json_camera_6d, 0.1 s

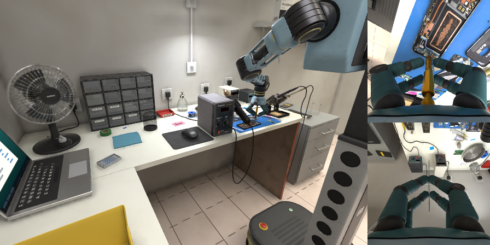R 584 -436 1130, -25 57 79, -89 20 -42, 0, tips 19 -7 130, 19 6 130, -19 9 130, -19 -7 131. L 453 -36 1167, 2 92 38, -85 -19 50, 13, tips 19 14 109, 19 -15 109, -19 -15 109, -19 14 109. Base. Camera 1214, -2 -92 -39
{"right": {"position": [0.584, -0.436, 1.130], "rotation": [0.392, 0.801, -0.452, -0.885, 0.195, -0.422], "gripper": 0.000, "thumb": [0.019, -0.007, 0.130], "index": [0.019, 0.006, 0.130], "middle": [-0.019, 0.009, 0.130], "ring": [-0.019, -0.007, 0.131]}, "left": {"position": [0.453, -0.036, 1.167], "rotation": [-0.534, 0.331, -0.778, -0.845, -0.187, 0.500], "gripper": 0.013, "thumb": [0.019, 0.014, 0.109], "index": [0.019, -0.015, 0.109], "middle": [-0.019, -0.015, 0.109], "ring": [-0.019, 0.014, 0.109]}, "base": [0.000, 0.000, 0.000]}

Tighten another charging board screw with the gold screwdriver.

{"right": {"position": [0.584, -0.436, 1.130], "rotation": [0.393, 0.801, -0.451, -0.885, 0.196, -0.422], "gripper": 0.000, "thumb": [0.019, -0.005, 0.129], "index": [0.019, 0.003, 0.129], "middle": [-0.019, 0.004, 0.129], "ring": [-0.019, -0.003, 0.129]}, "left": {"position": [0.440, -0.035, 1.171], "rotation": [0.100, 0.385, -0.918, -0.995, 0.058, -0.084], "gripper": 0.013, "thumb": [0.019, 0.015, 0.109], "index": [0.019, -0.015, 0.109], "middle": [-0.019, -0.014, 0.109], "ring": [-0.019, 0.015, 0.108]}, "base": [0.000, 0.000, 0.000]}
